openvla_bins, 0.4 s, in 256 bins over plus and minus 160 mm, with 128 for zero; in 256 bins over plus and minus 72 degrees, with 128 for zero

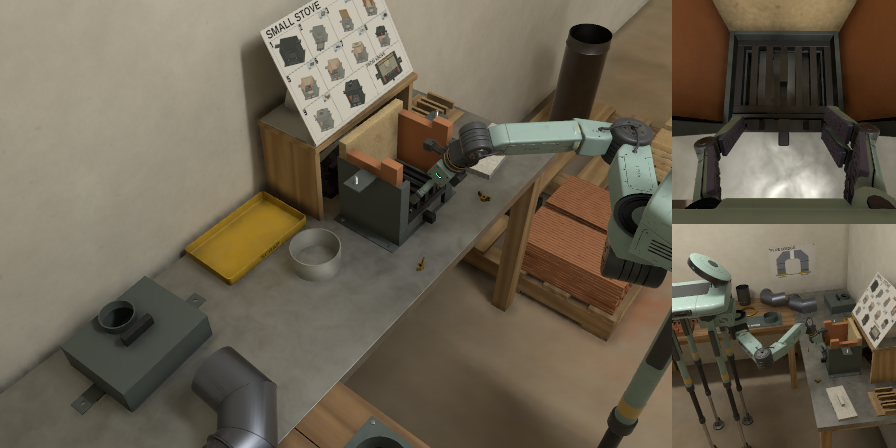R 233 -92 1710, -34 39 85, 65 -55 52, 96. Base. Camera 1266, -4 -71 -71

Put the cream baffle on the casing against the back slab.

138 113 104 128 130 131 118 128 128 128
